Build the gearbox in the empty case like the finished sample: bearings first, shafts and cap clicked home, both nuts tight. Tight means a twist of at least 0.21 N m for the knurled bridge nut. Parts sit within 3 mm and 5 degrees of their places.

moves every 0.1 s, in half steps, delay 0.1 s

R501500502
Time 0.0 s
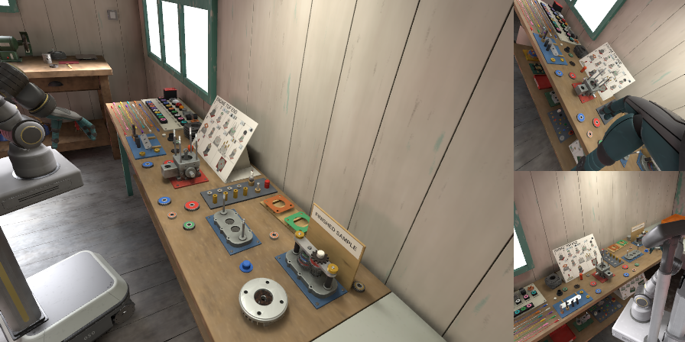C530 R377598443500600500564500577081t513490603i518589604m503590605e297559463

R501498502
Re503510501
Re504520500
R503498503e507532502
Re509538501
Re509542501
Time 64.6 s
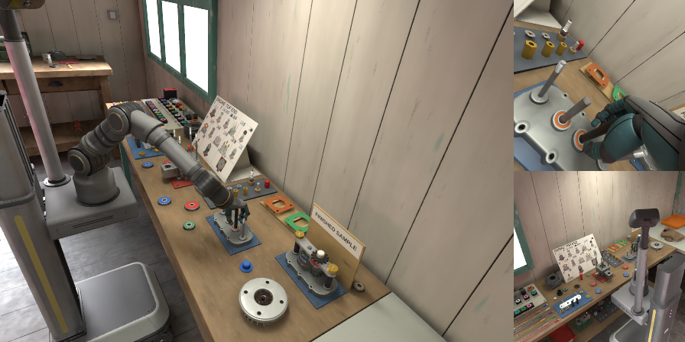C530 R497664446502600500586498552023t513521604i520557605m505557605e410584459

R500442500
R501430502
R501430502499498503500t500501500
R499440503
R498462501
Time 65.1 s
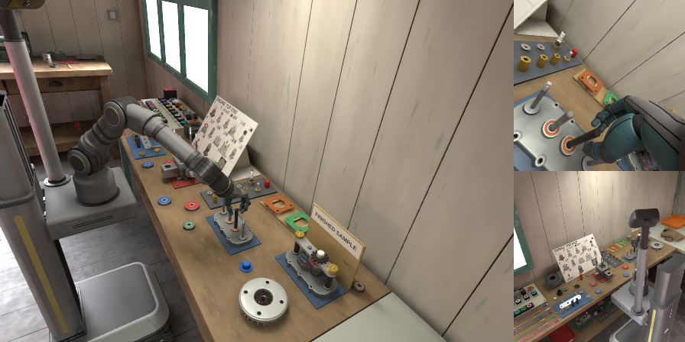C530 R497652446502600500586499552023t513522604i520557605m505557605e408581461

R498480501501500502500
R500494500
hold
hold
hold
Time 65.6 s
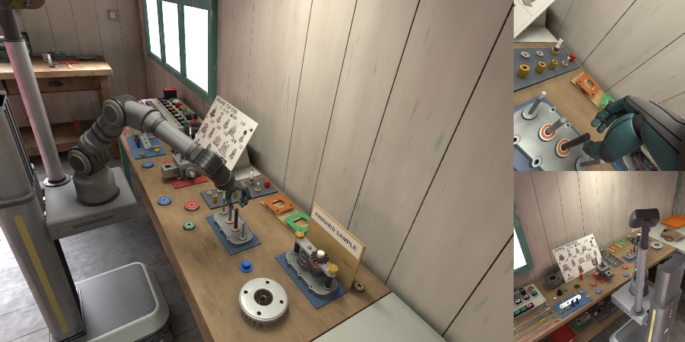C530 R496647446500600500585500552022t513522604i520557605m505557605e407580462

Rt500502500i500498500m500498500
Rt500504500i500496500m500496500
hold
Rt500503500i500496500m500496500
Rt500503500i500496500m500496500
Rt500503500i500496500m500496500
Rt500503500i500495500m500496500
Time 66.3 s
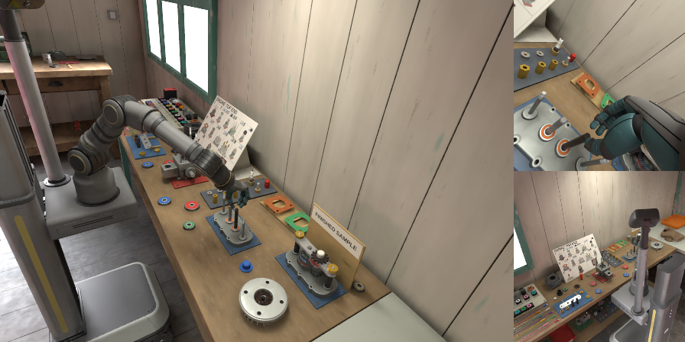C530 R496648446500600500585500552012t513527604i520551605m505552605e407580462

Rt500503500i500495500m500496500
Rt500503500i500495500m500496500
Rt499503500i500495500m500496500
Rt499503500i500496500m500495500
Rt500503500
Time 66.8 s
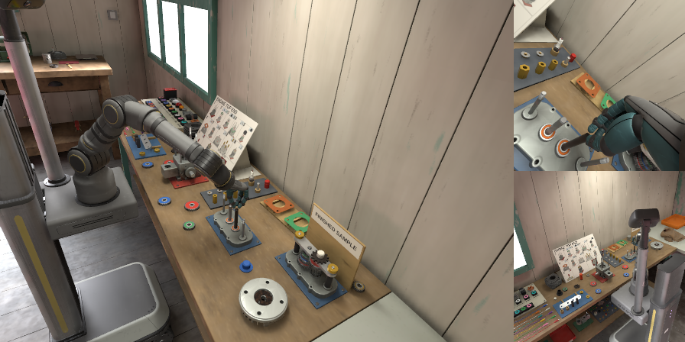C530 R496648446500600500585500552001t513531604i520545606m505546605e407580462

Rt500504500
R501504502t500504500
R503510501t500501500i500498500
R503514501t501505498i499496498m500497498
R502514499t500504499i499497499m500497499
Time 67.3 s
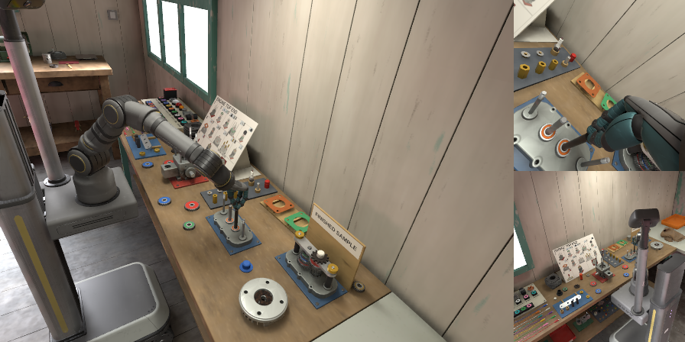C530 R496649446500600500585500552000t513534605i520542606m506542605e408581461

R500514500
R501514502t501504499
R501518502t501508497i500498499m499498499
R501522502t501511496i499496498m499497499
R501526502t502512496
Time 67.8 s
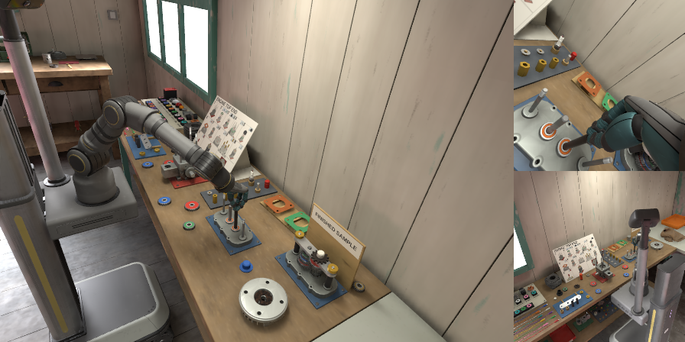C530 R497650446501600500585499552000t512534605i519539605m505540604e408581461

R501528502
R503534501
R503538501
R503544501
R504502500501500502500
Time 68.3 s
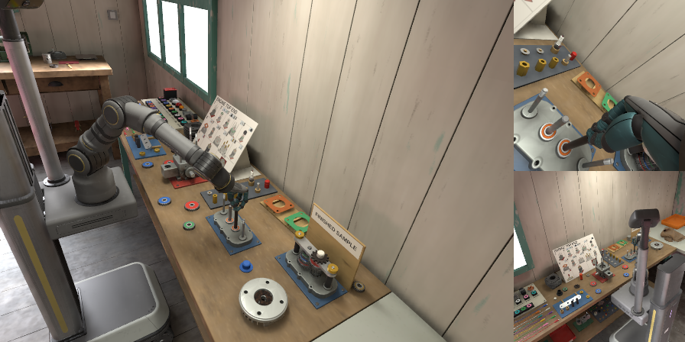C530 R497650446502600500585499552000t511534604i519538604m505539603e408581461

R502502499
hold
hold
Rt502511496
hold
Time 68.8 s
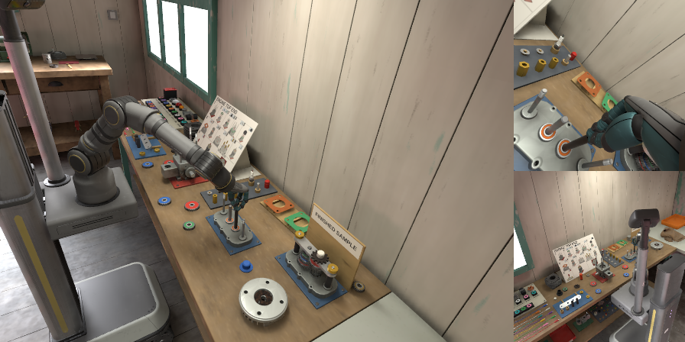C530 R497650446501600500585499552000t512534604i519538604m505539604e408581461

R499504498i500499499
R497496499501500502500t502504498i501504501m501504500
R498482501t501490500i502516502m501515501
R497466520501488502500t501479501i501524502m501524502
R495454544500472500500t500478501i502523500m500520501
R491460572500460500500i499516499m500514500
R490472587500456500500i499508499
